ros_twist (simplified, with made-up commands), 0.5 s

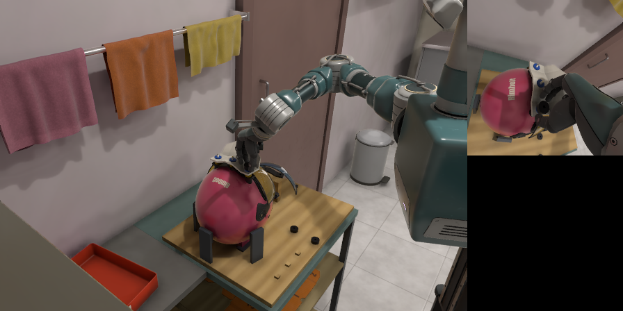R 445 -267 1088, 2 1 -100, 56 -83 0, 32, tips 15 23 124, 24 70 125, 6 71 125, -10 40 66, -22 39 60. Base. Camera 308 642 1639, 17 -85 -50, -98 -19 0

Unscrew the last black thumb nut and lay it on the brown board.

twist: {linear: {x: -0.003, y: 0.000, z: 0.001}, angular: {x: 0.00, y: 0.00, z: -0.11}}
gripper: {position: 0.032}
thumb: {thumb_x: 0.000, thumb_y: 0.000, thumb_z: 0.000}
index: {index_x: 0.000, index_y: 0.000, index_z: 0.000}
middle: {middle_x: 0.000, middle_y: 0.000, middle_z: 0.000}
ring: {ring_x: 0.000, ring_y: 0.000, ring_z: 0.000}
little: {little_x: 0.000, little_y: 0.000, little_z: 0.000}
cmd_vel: {linear: {x: 0.000, y: 0.000}, angular: {z: 0.000}}
